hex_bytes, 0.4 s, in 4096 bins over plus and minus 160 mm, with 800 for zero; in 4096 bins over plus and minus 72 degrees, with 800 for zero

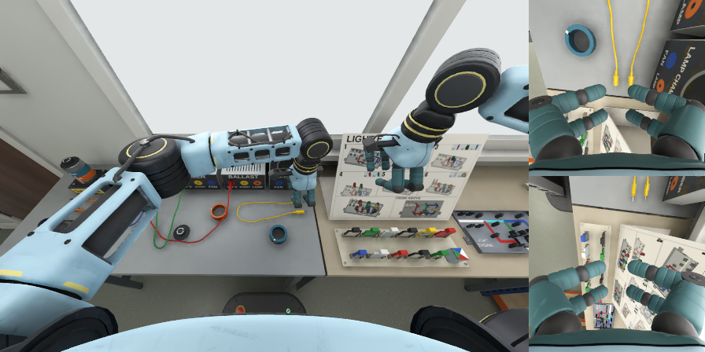R 271 332 252, 0 100 0, -11 0 99, 23, tips 19 -20 109, 19 20 109, -19 20 109, -19 -20 109. L 100 466 289, 0 100 0, -12 0 99, 23, tips 19 20 109, 19 -20 109, -19 -19 109, -19 19 109. Base. Head 0 52. Camera 592, 0 79 61, 100 0 0

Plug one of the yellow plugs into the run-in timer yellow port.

800800800800800800CBE8008008008008008008008008008008008008067F4C218067F981ECB2800800800800800800800800800800800800800800800800800
